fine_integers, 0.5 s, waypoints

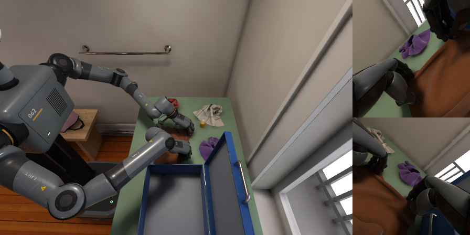R 661 -26 53, 3 0 -100, 99 12 3, 0, tips 17 45 120, 24 57 124, 6 55 124, -13 51 121. L 663 132 17, 1 0 -100, -99 16 -1, 44, tips 17 -17 124, 26 -77 125, 6 -77 125, -15 -77 121. Base. Camera 666 -450 825, -5 65 -76, 100 5 -2
66090,-2625,5270,20695,23323,319,0,1712,4505,12011,2437,5662,12401,560,5477,12376,-1293,5117,12130,66251,13228,1657,-20353,23815,-79,4372,1652,-1673,12374,2628,-7701,12466,560,-7689,12467,-1529,-7724,12123,0,0,0

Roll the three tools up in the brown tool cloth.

66153,-2612,5232,20699,23326,309,0,1951,5928,11371,2345,4337,11885,560,4945,12137,-1318,5197,12132,65928,13250,1245,-20363,23804,-75,3053,1670,-2290,12379,2599,-6896,12465,560,-6888,12466,-1498,-6879,12123,-5,0,0
